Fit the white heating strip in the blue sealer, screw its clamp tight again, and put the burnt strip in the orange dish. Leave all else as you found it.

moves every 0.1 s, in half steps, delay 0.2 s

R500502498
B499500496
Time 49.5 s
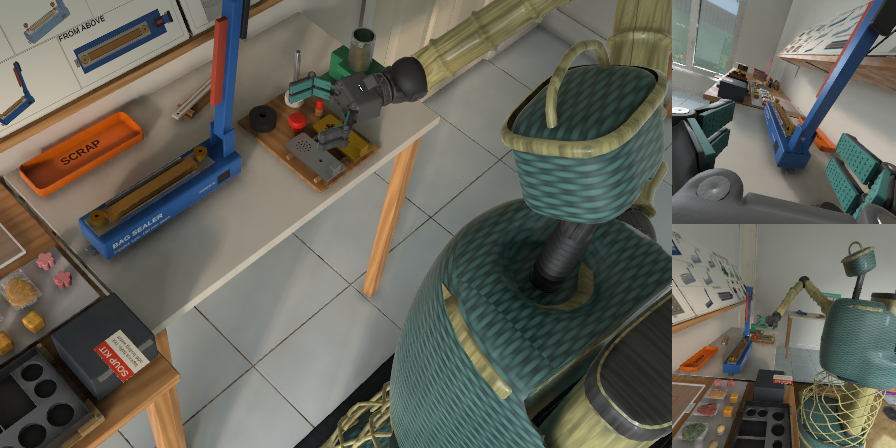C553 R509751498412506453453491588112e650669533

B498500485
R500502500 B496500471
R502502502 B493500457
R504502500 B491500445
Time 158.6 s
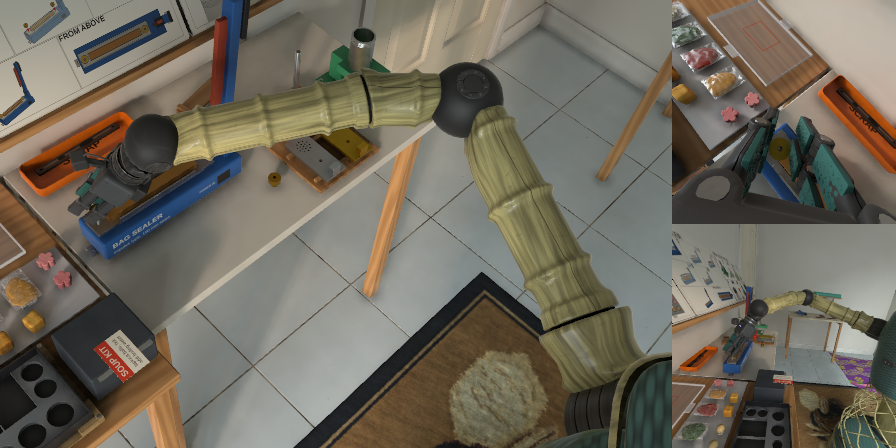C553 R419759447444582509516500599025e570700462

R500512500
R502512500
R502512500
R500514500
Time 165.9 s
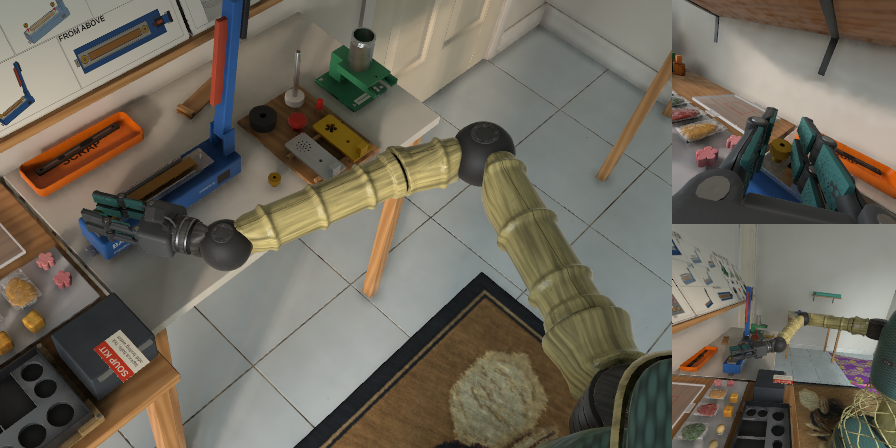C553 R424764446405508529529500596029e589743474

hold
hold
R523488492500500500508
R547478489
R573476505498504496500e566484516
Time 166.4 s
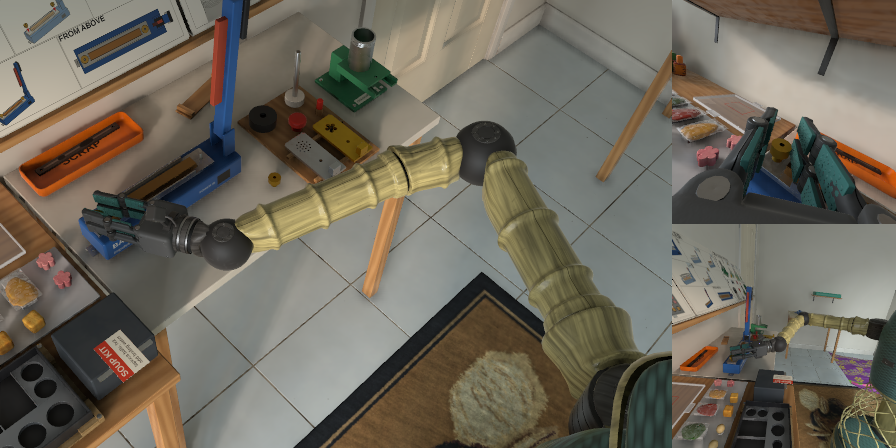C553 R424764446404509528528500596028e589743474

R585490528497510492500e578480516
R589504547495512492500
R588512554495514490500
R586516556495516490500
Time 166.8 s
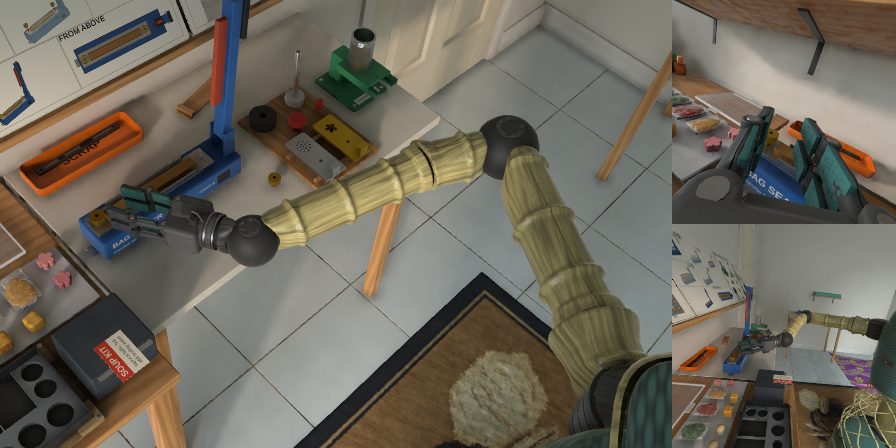C553 R441760449406512533533500594036e606739478

R586518556495516488500
R588518559495516488500
R588516559495516490500
R586518558495516490500
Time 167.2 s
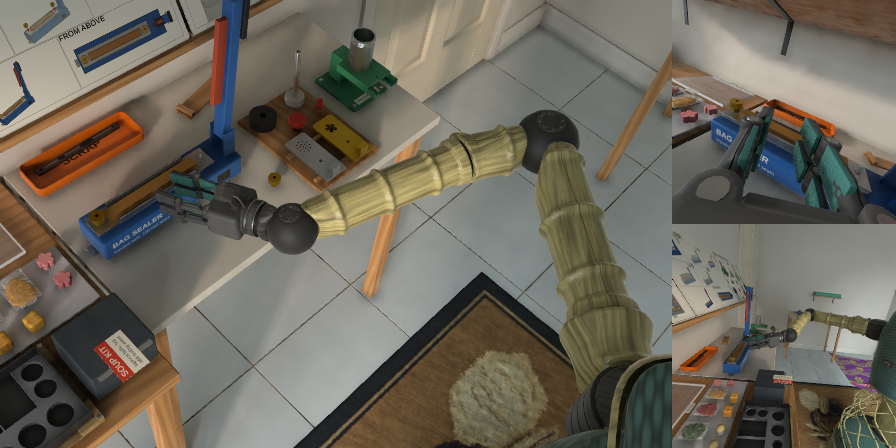C553 R459763461412520542543501590036e624736479

R584518556495516488500
R586516556495514488500
R588514557495516490500
R586516556495516490500
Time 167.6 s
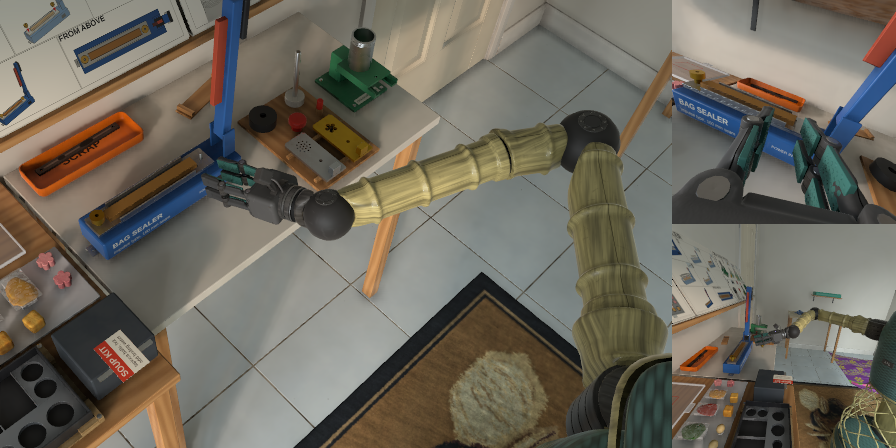C553 R478766473419528551553501585036e641735478

R577518551495514490500
R556524541495510492500
R533528529497508494500
R514522515
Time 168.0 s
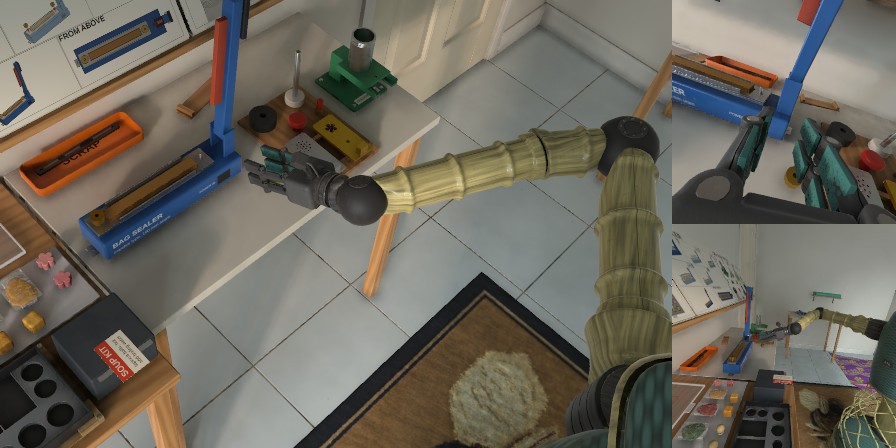C553 R494769483425535557561501579036e653735475

hold
hold
hold
R494516505
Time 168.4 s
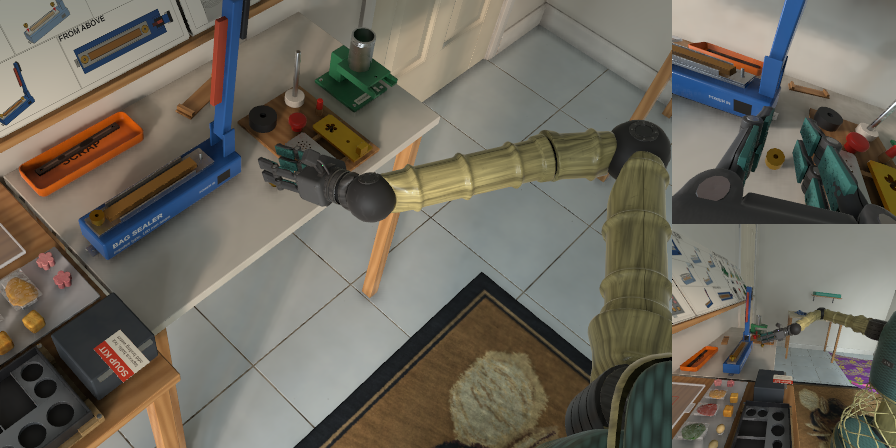C553 R499773487428537559563500577036e657735474

R491530509
R492536505
R496532500
R500518498
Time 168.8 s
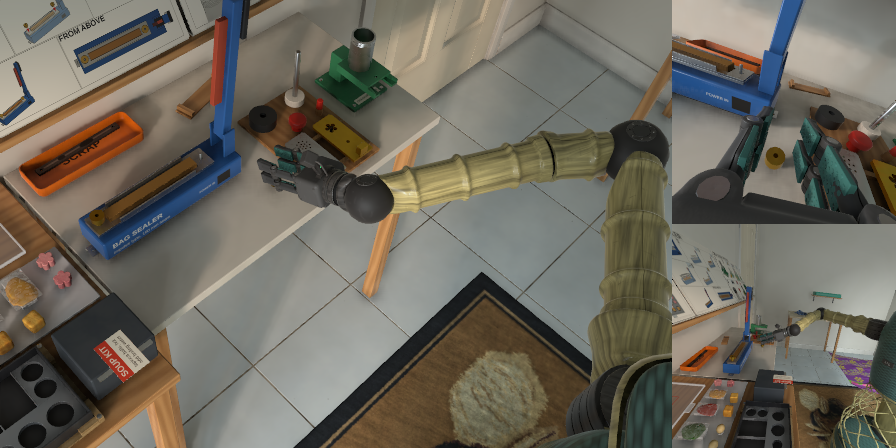C553 R497777489428537559564500577036e655736475

hold
hold
R500502500500500500484
hold
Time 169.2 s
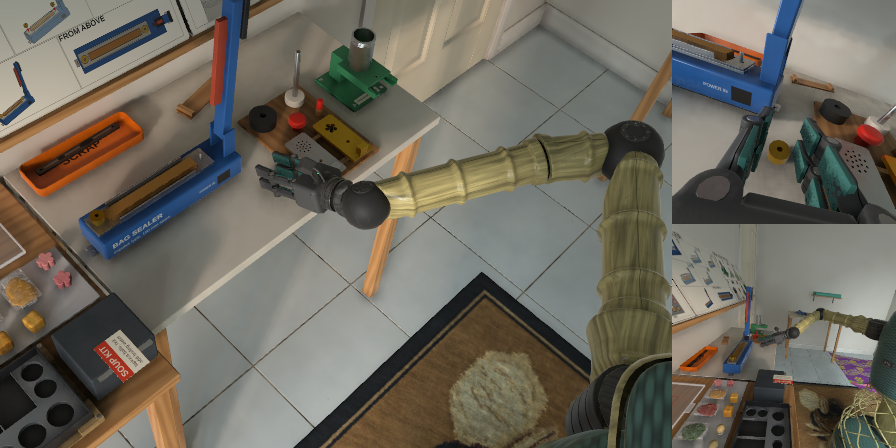C553 R497780489428537559564500577036e655736475

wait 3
R500502498500500500495
hold
hold
R496476498
R489450495
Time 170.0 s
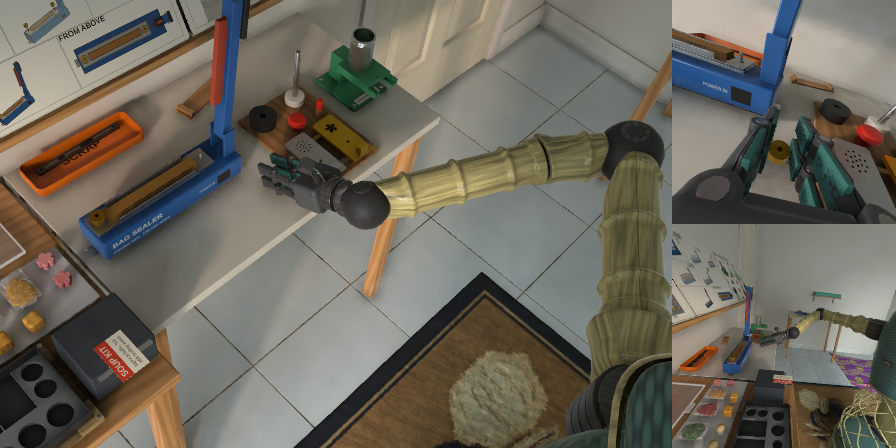C553 R497780489428537559563500577024e655736475

R471430487e477486506
R450424479e453486511
R431432473
R423440472
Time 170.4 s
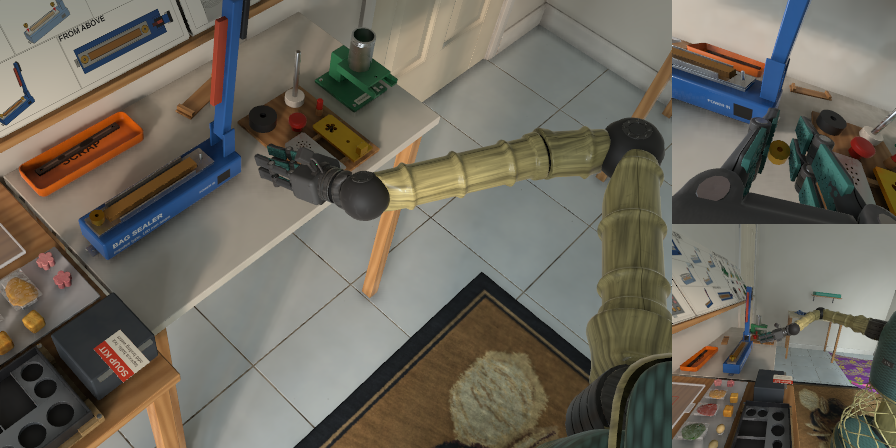C553 R493769487428537559563500577024e650734476

R417446476
R414452486
R418470508
R428488525
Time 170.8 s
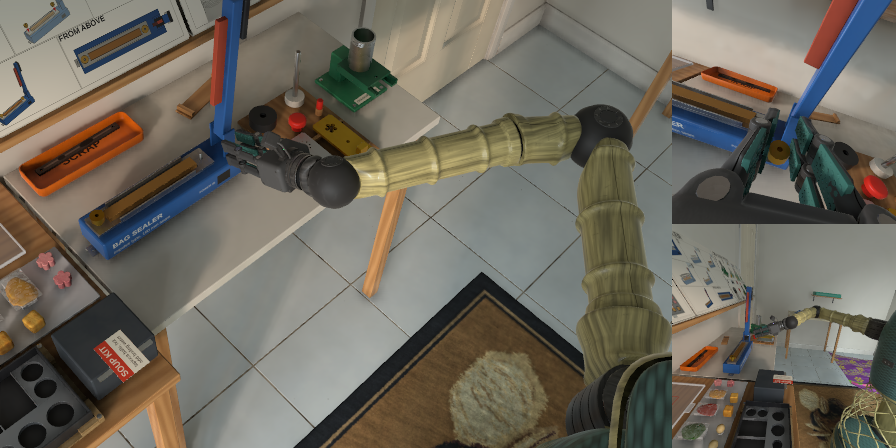C553 R476756482428538559563500577024e631729478

R449506529e456502500
R468516521
R485514512
hold
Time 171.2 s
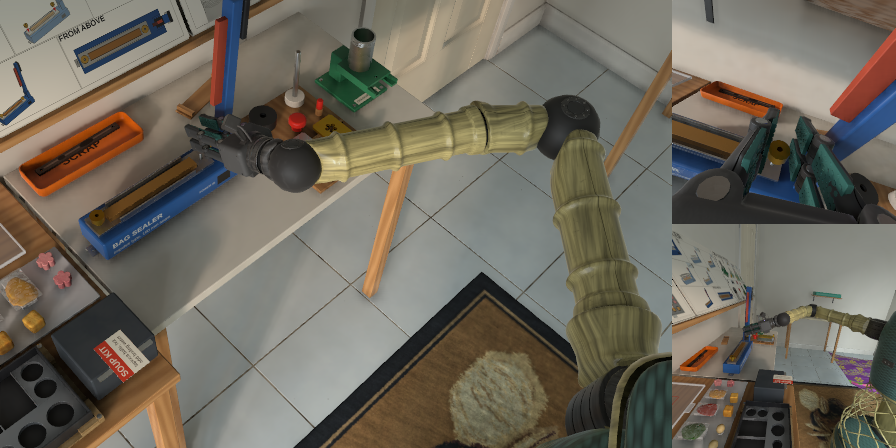C553 R463754487428538559564500577024e621729479

hold
hold
R502502500500500500490
R502506500
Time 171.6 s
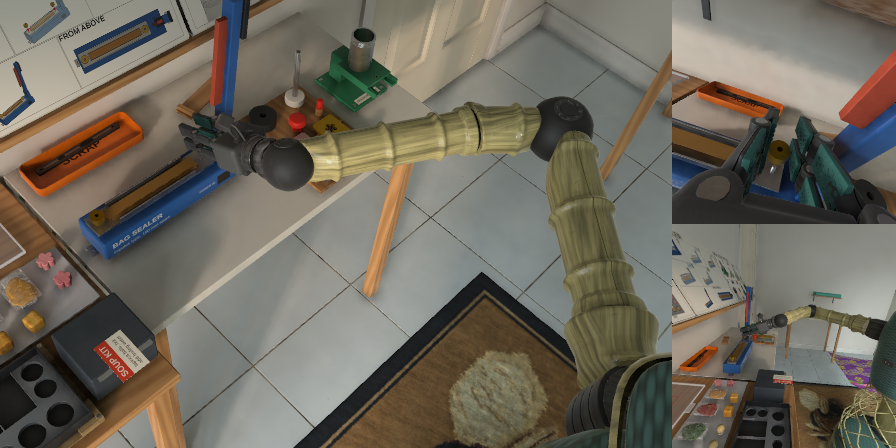C553 R461755488428537559563500577024e620729479

R500510500
R500512500
R500514500
R502514500
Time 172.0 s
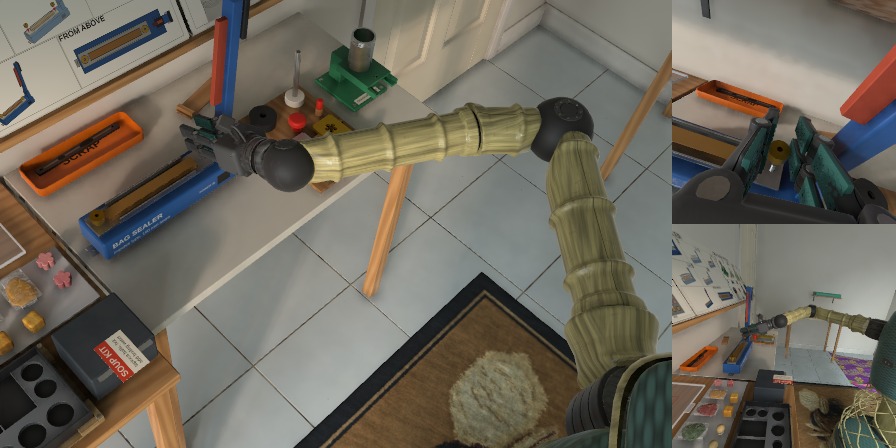C553 R462756488428537559563500577024e620729479

R500512500
R500512498
R500510498
R500510498
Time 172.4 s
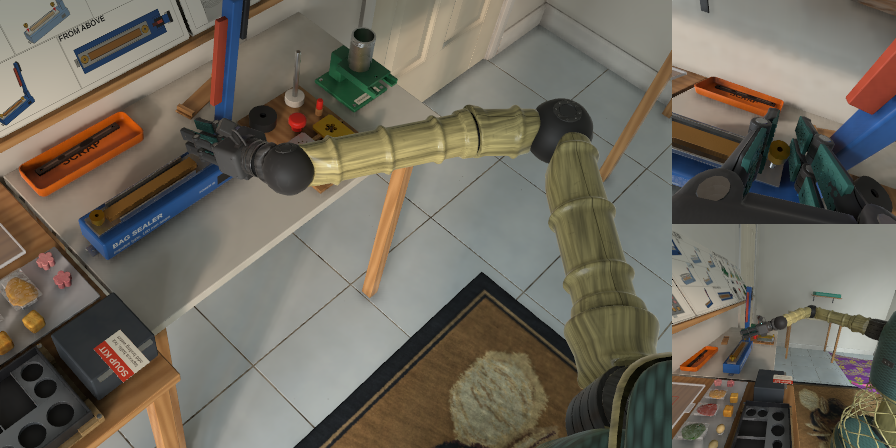C553 R462759489428537559563500577024e620730479

R500510498
R500512498
R500512498
R500512500
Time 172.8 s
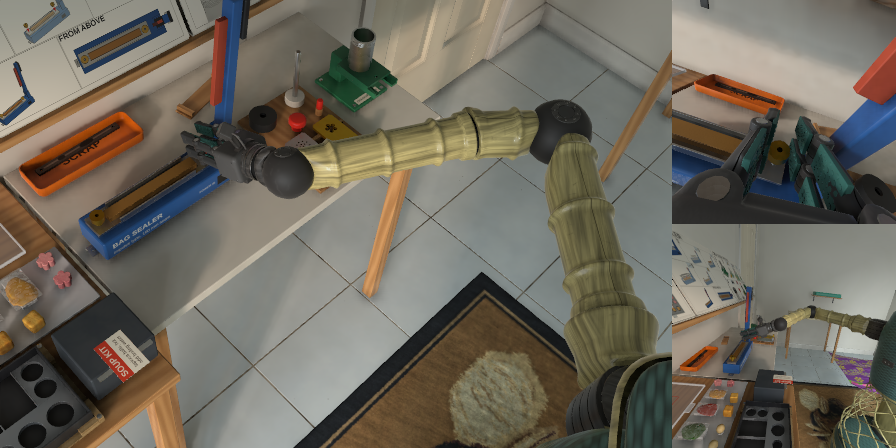C553 R462761488428537559563500577023e620731479

R500510500
R502506498
R502504498
hold
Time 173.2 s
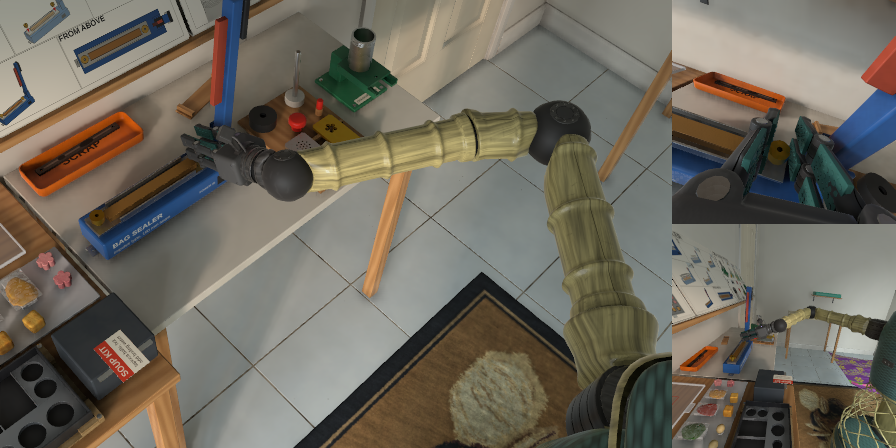C553 R462763489428537559563500577023e620732479

hold
R500502498
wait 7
R500502498500500500510
R500502498500500500509
hold
hold
R500500498502502502500
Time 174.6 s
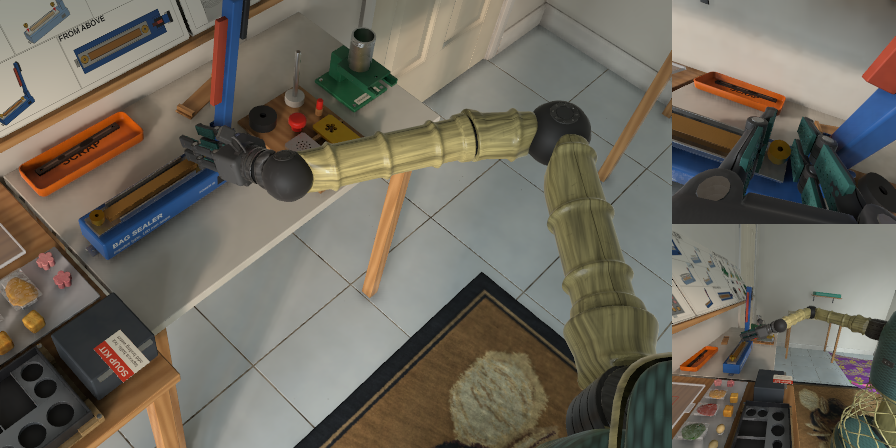C553 R462763488428537559563500577033e620732479

R502502496505508506500
R503504494509514509500
R505504493515520513500
R505502491520524514500
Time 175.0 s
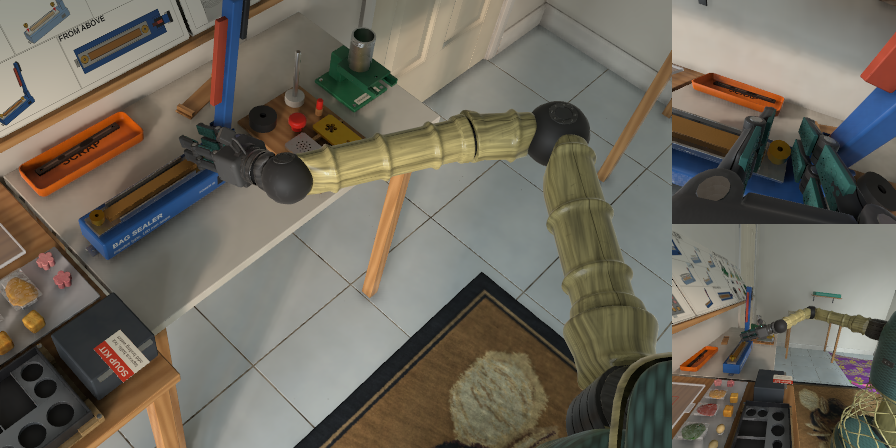C553 R462763488430534562566500575032e618733479

R505502489520526516500
R505502489518524516500
R505502491516520515500
R503502494511514511496
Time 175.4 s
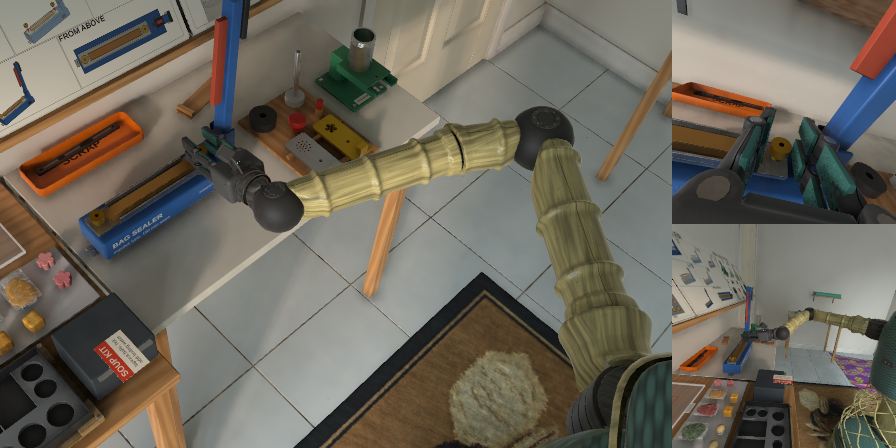C553 R463763487439518577578499563032e611737478

R508502501507508505500
R507502513
R484500544
R464500564
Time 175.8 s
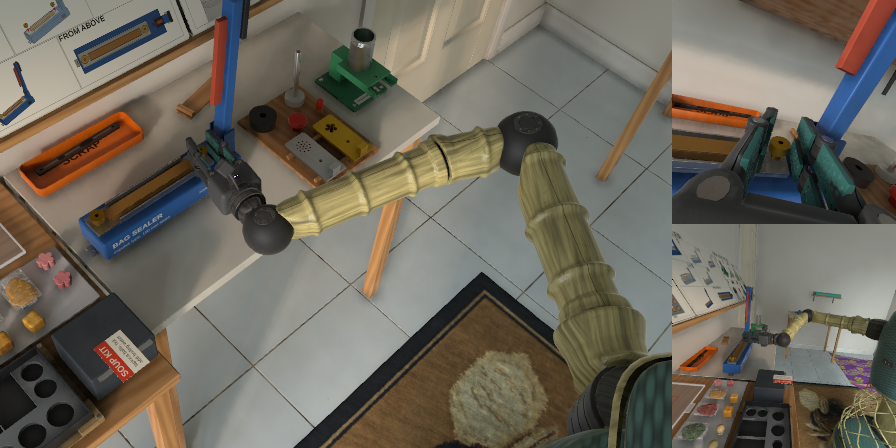C553 R464763486444509583583500556029e608739478

R460502542
R476502498
R507500453
R536498434e512504501
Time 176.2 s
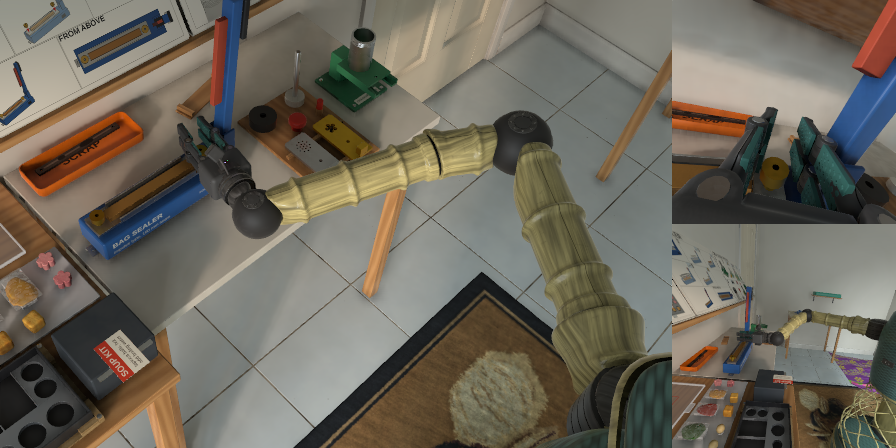C553 R458764494445509583583500556028e603738477

R540498456
R522500498
R488502543
R464504564
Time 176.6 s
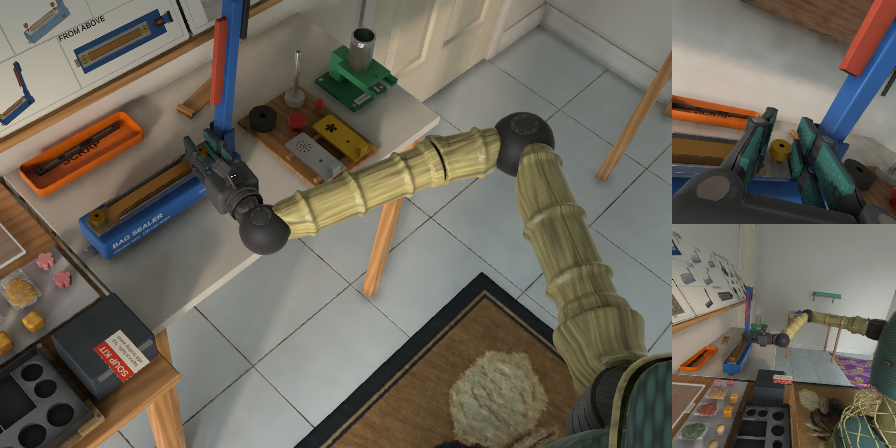C553 R464763486445509583583500555028e607739478

R462504540
R476502496
R509500453
R534500434
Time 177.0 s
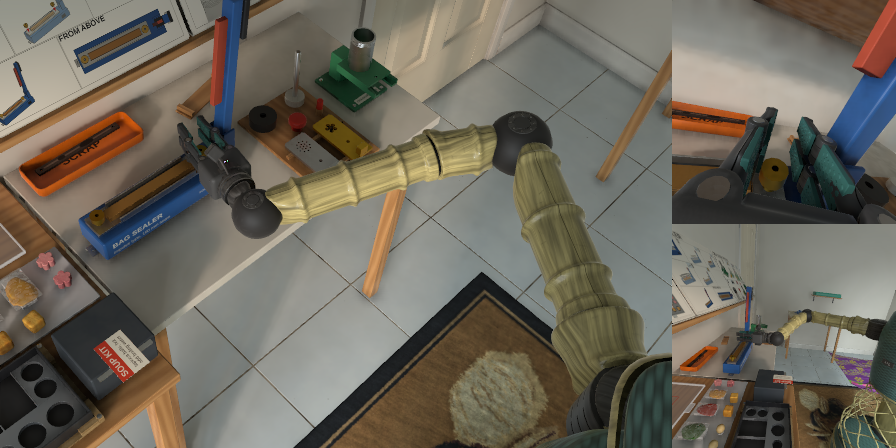C553 R458764494445509583583500556028e603739477

R538500456
R524500498
R490500541
R466502564
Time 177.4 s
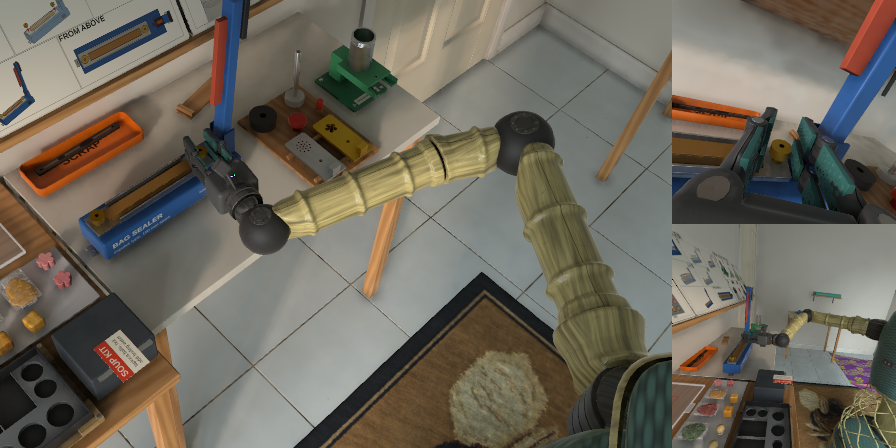C553 R464763486445509583583500556028e607738478

R460502540
R476500498
R510498455
R534498434e516504502
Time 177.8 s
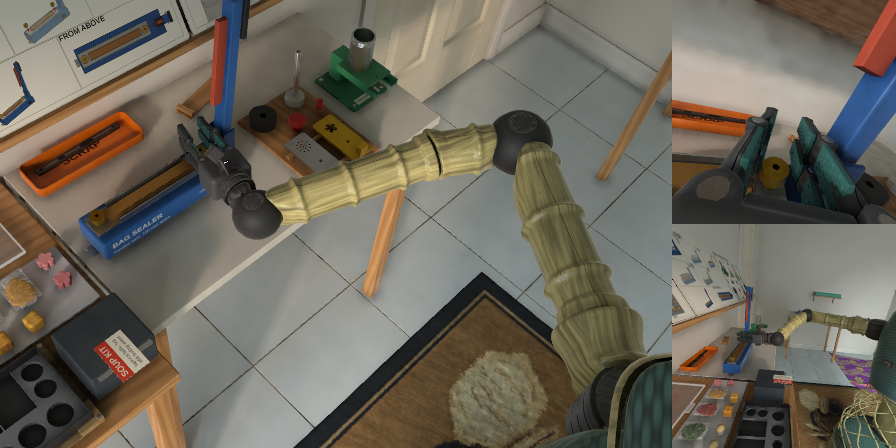C553 R458764494445509583583500556028e603738477

R538498456e526506503
R522500500
R490502543
R466504562
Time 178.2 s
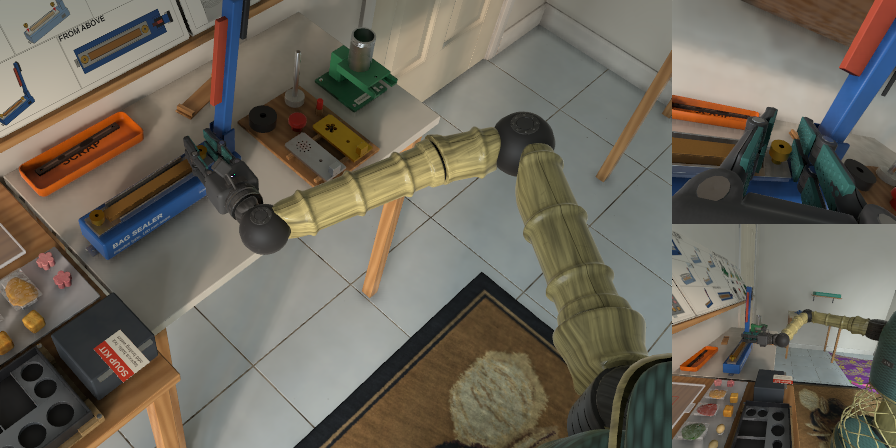C553 R464763486445509583583500556028e608739478

R462504540
R476502498
R510500455
R534500434
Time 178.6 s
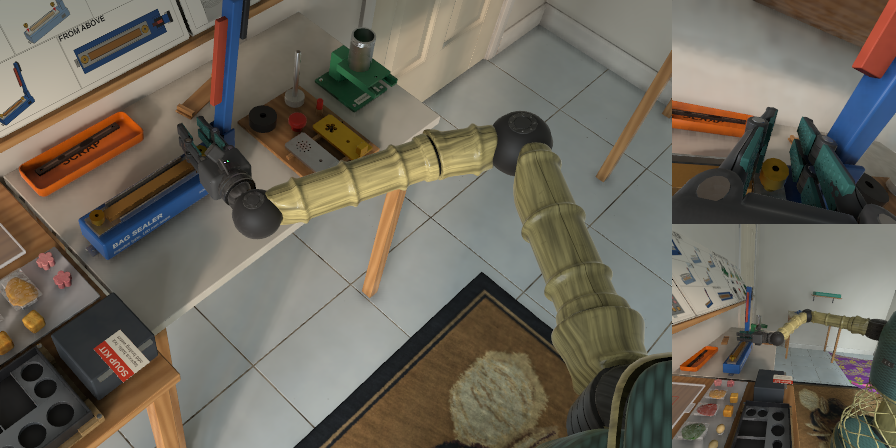C553 R458763494445509583583500556028e603739477

R538500454
R524500498
R490502543
R466502566
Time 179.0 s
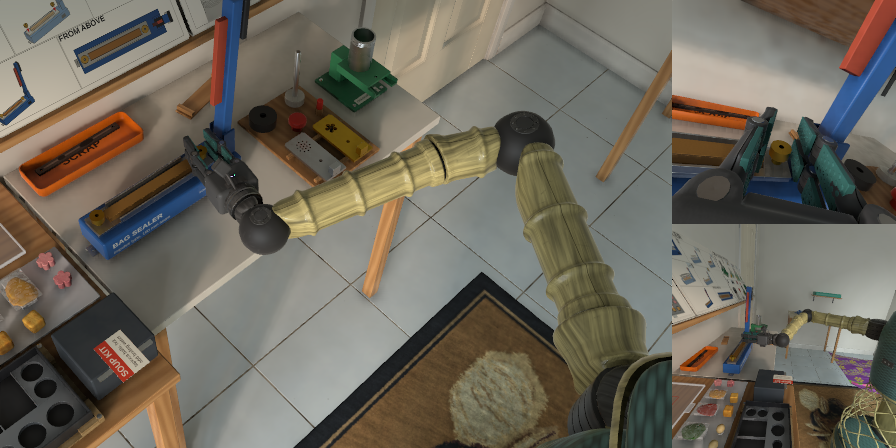C553 R464763486445509583583500556028e607738478

R460502542
R478500498e478506496
R509500453
R536500434
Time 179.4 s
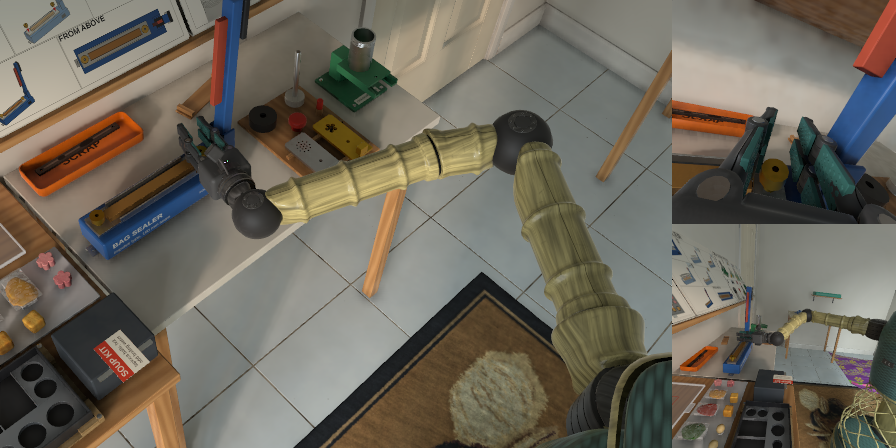C553 R458764494445509583583500556028e604738478

R538500456
R522500500
R490502543
R464502564
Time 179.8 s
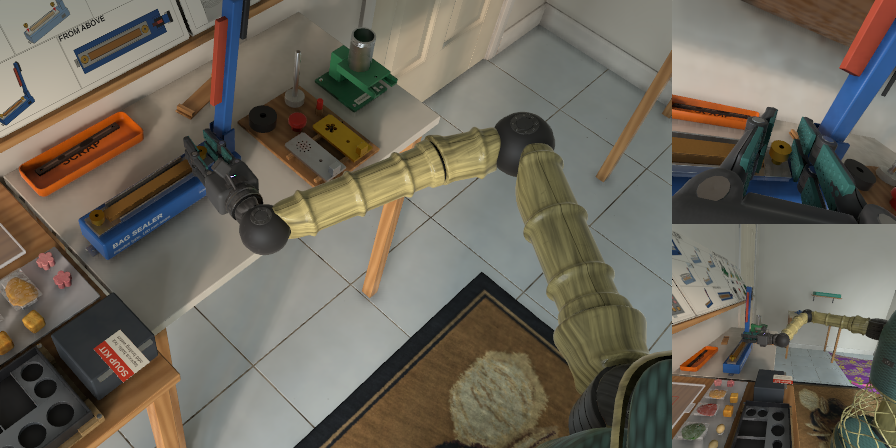C553 R464763486445509583583500556028e607739478

R460502540
R478502498
R509500453
R534500434
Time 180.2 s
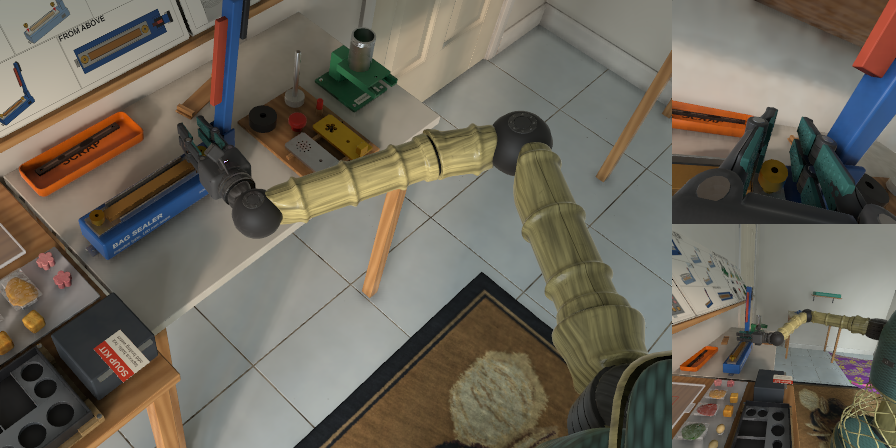C553 R458764494445509583583500556028e604738478

R538500456
R524500498
R490502541
R466502566e484502498
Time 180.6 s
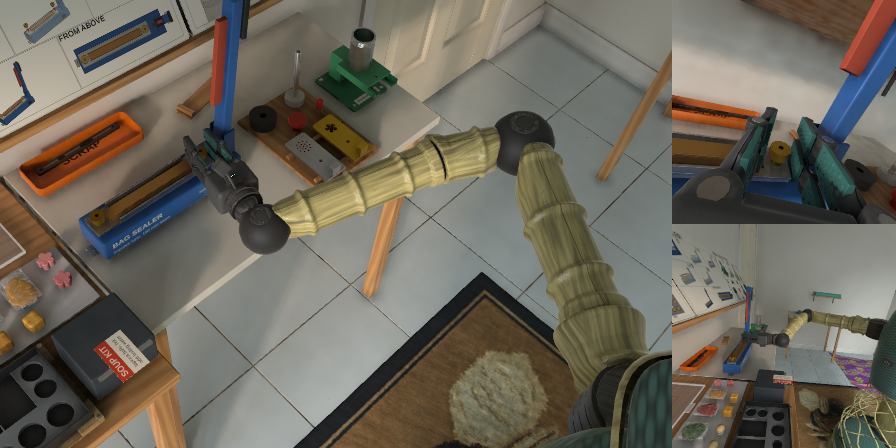C553 R464763486445509583583500556028e607738478

R460502542
R476502498
R510500455
R533500430
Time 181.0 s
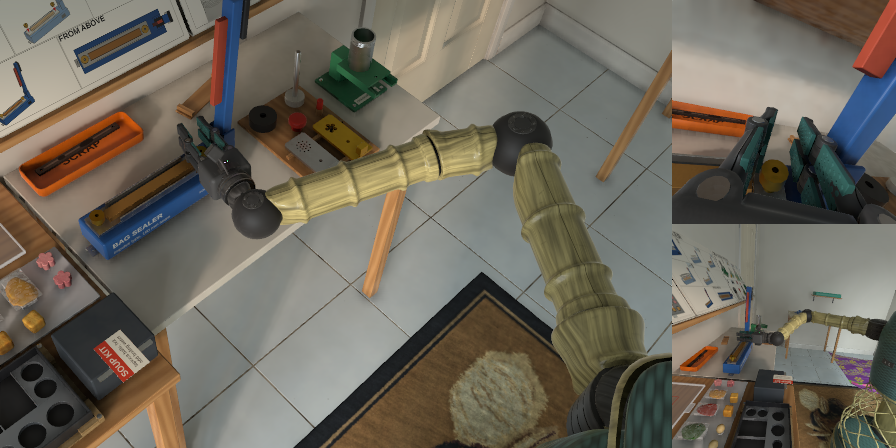C553 R458763494445509583583500556028e603739477

R533500448
R518500482
R506502495
R502502500
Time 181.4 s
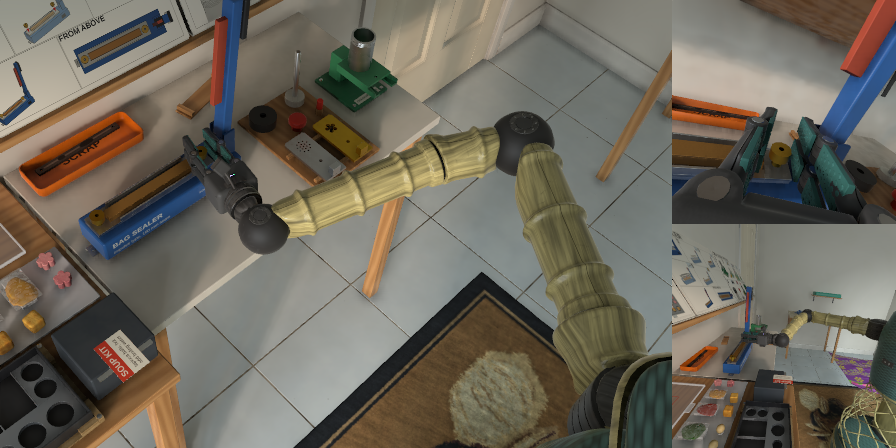C553 R463763486445508583583500555028e606739478

R502502500
hold
hold
hold
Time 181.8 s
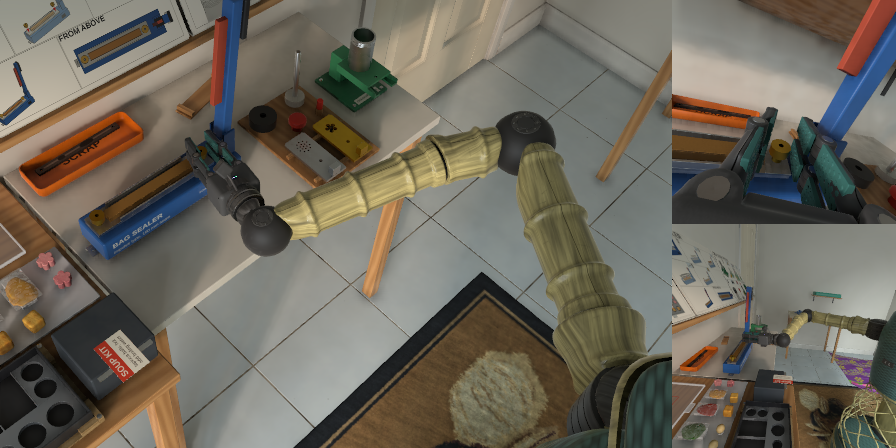C553 R464763485445509583583500556028e607739478

R500502500
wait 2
R500502500
R506500503
R507500513
R488500539
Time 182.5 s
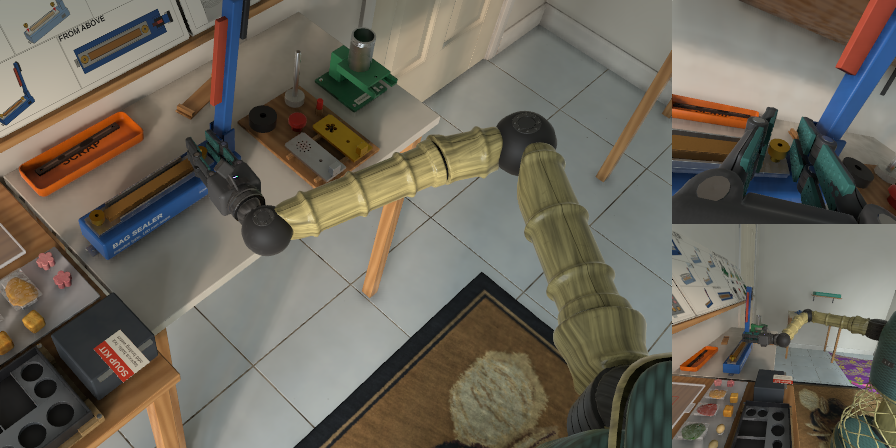C553 R464763486445509583583500556028e607739478

R466502564
R458502546
R471502509
R506500459502502500500
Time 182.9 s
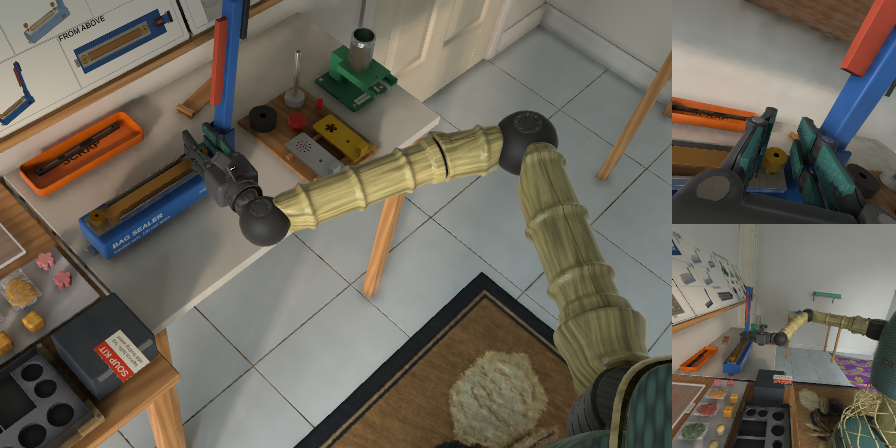C553 R461763492444509582583501556029e606738478

R531498433502500500500e514502503
R529498447500490500500e528502503
R510500477500482500500e539502504
R501500494498472500500e553492505
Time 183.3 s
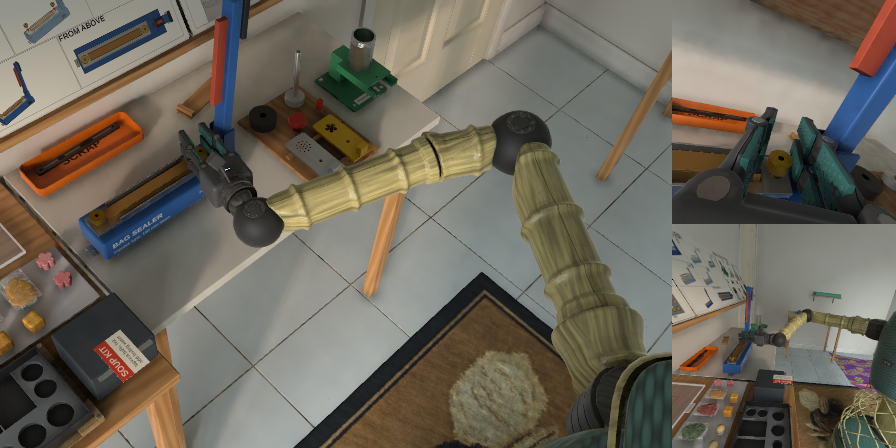C553 R462764487444508583583500556030e607739478

R500500502498468500500
R500500504500470500500
R500502504500478500500
R502502504500488500500
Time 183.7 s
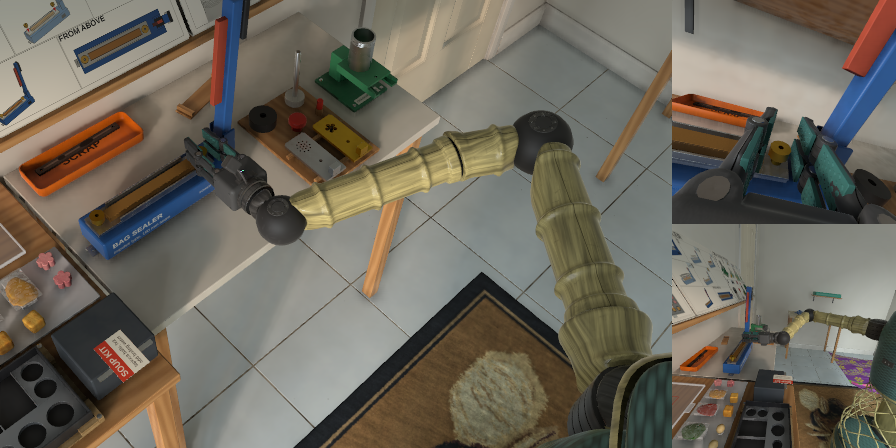C553 R463763487431509572572500569029e616738479

hold
hold
R502500500500500500472
hold
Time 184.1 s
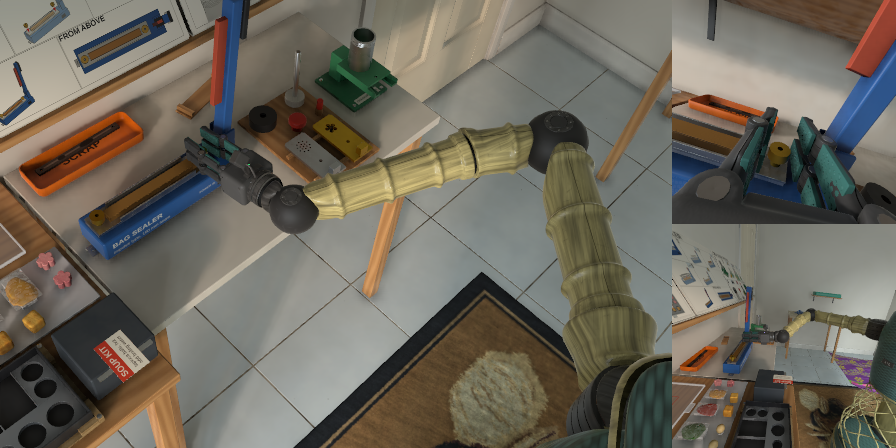C553 R463763487424509564565500576028e621738479

hold
R500502500
hold
hold
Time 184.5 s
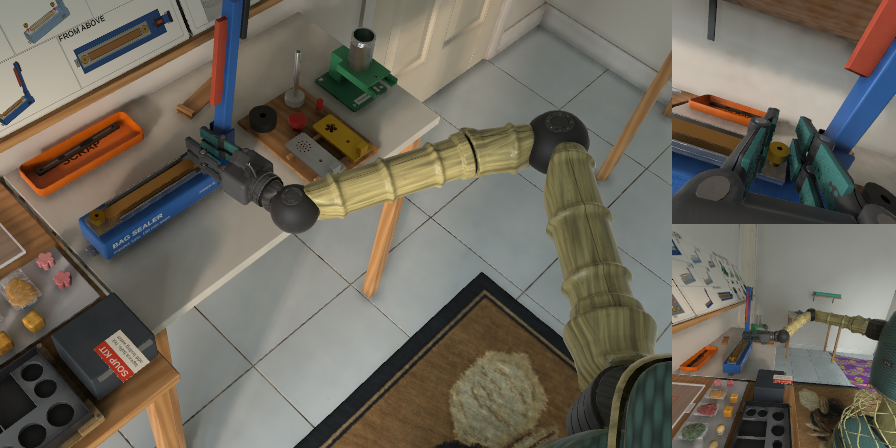C553 R463763487424509564564500576024e622738479

R500502500500516500500
R498500498500530500500
R498500498500536500500
R498500498500534502500
R498500498500536502500
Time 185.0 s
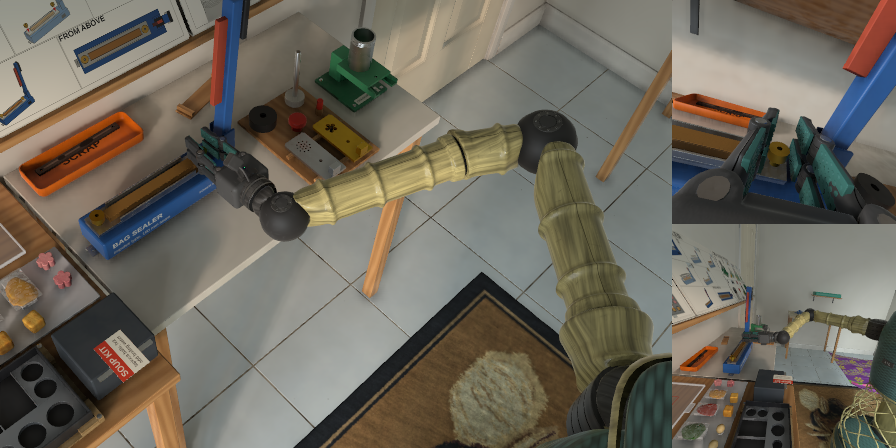C553 R463763487433509574574499567025e616738479

R498500500500536500500e433510491
R498500498500534500500
R498500498500534502500
R498500498500534502500
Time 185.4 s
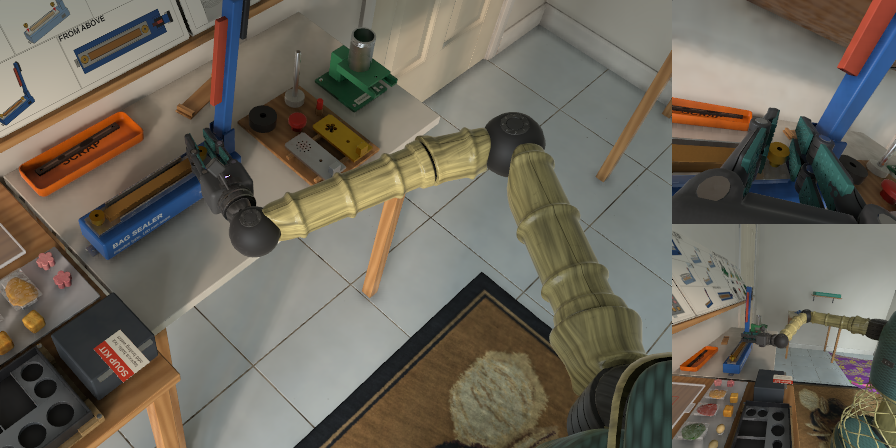C553 R463763487457509590590499543024e598740477

R498500498500534502500
R498500498500536502500
R498500498500536500500
R500500498500524500500
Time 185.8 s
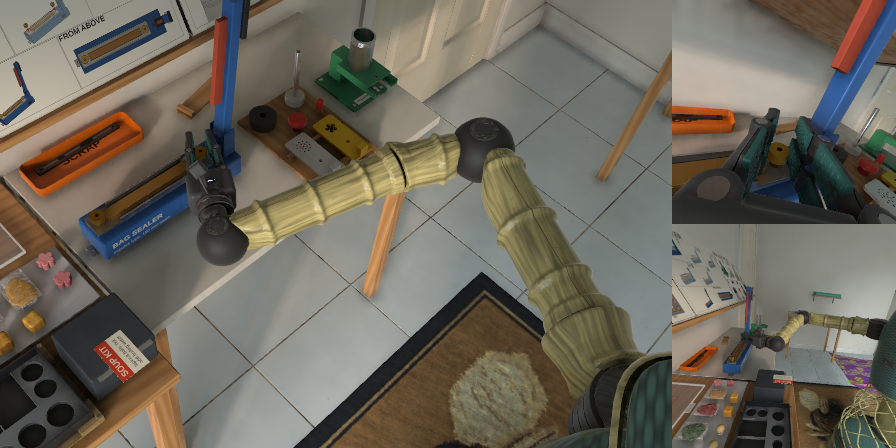C553 R462763487477509597597500523023e588741474

R500500498
hold
hold
hold
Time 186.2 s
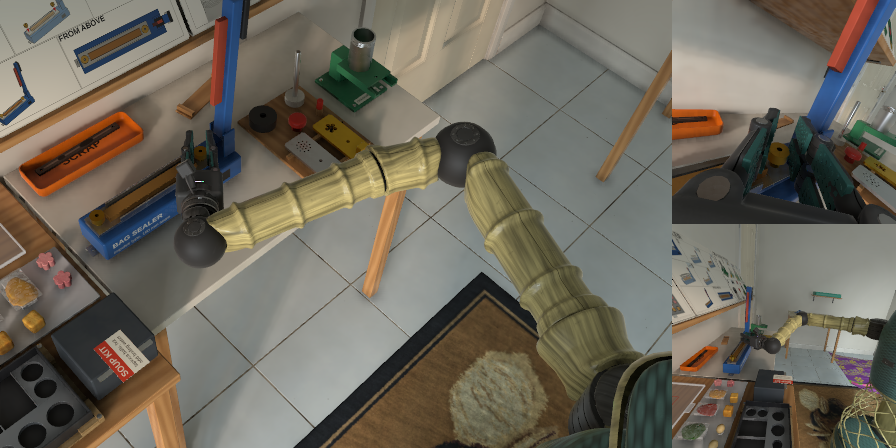C553 R462763487489509599599499511023e580741471

hold
R500498496
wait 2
R498498496500508502500
R498498496500514502500
R498498496500518502500
R498498496500518502500
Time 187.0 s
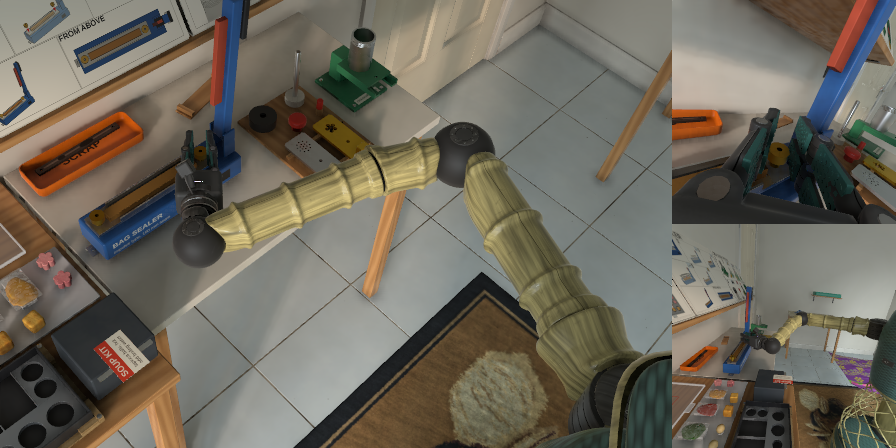C553 R462763487492509599600500508023e577742471

R498498496502514500500
hold
hold
R500498496500502502511
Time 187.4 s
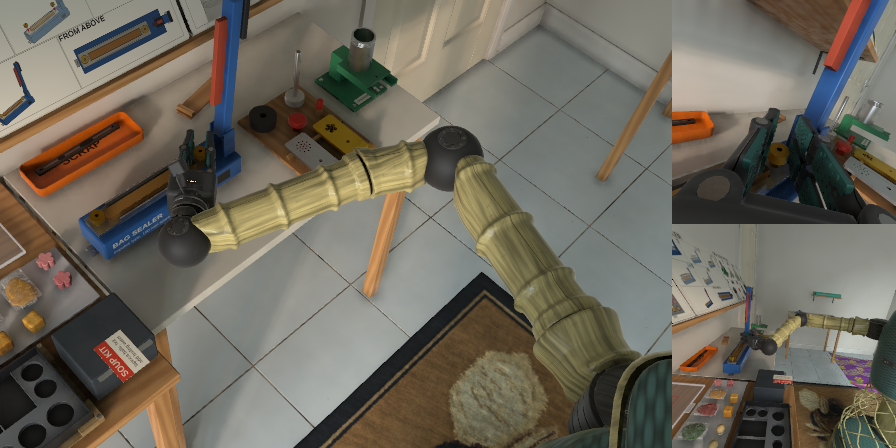C553 R462764487501509600600499499023e573742469

hold
R498498496500502500500
R498502498
R500502496500500500500
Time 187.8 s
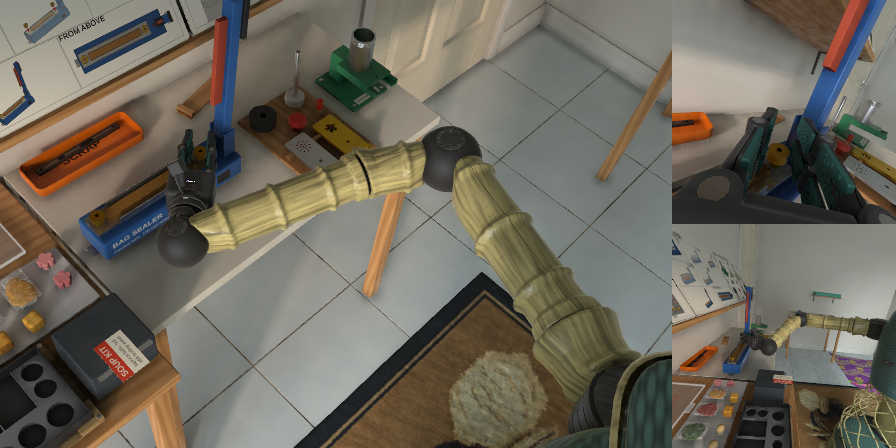C553 R462763487502509600600500498034e573742469

R504496480500490500500
R506490463500480500500
R510480457500470500500
R510478461500466500506
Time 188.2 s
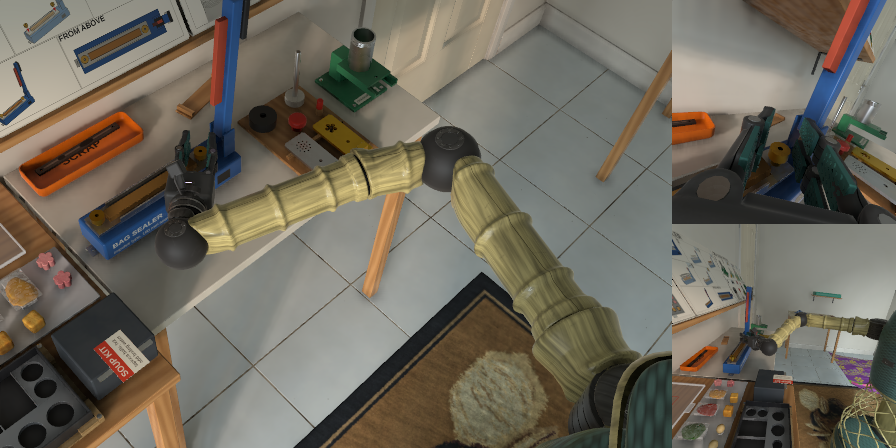C553 R462762484497509600600500503034e575741470

R498482462500464500500
R482490462500462500500
R468498459500460500500
R462502458500462500500
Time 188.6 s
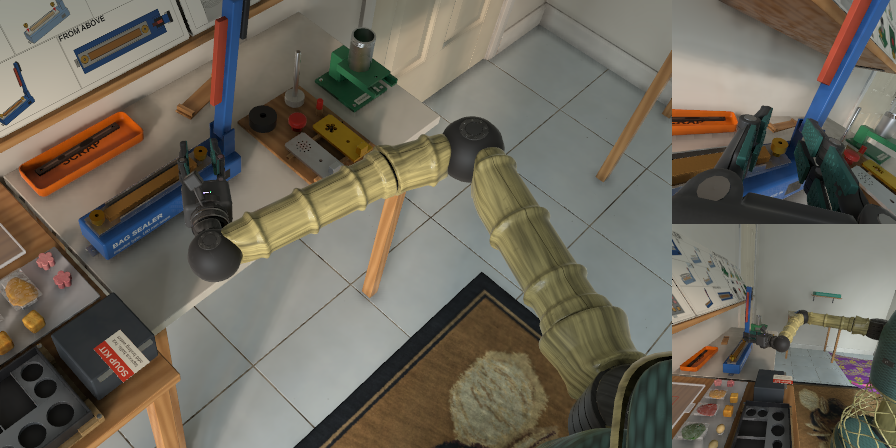C553 R463758476476509597597500524040e583739473

R460502460500462500500
R458504458500460500500
R458502458500460500500e523500506
R458502458500460500500
